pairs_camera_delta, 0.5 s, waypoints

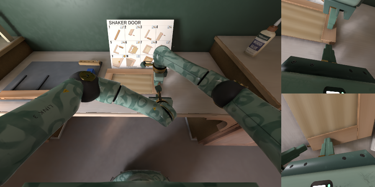R 94 -63 646, 0 52 85, 3 -85 52, 0. L 97 17 603, 3 -30 95, 100 3 -2, 0. Base. Head 0 53. Camera 1270, 0 -61 -80

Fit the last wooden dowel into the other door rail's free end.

R: position x=+0 y=-17 z=-15 rotation rx=-1.9 ry=-0.1 rz=+0.1 | L: position x=-10 y=-18 z=-31 rotation rx=-1.3 ry=-1.7 rz=-2.7 grip=+1 | base forward=+0 left=+0 turn_left=+0.1
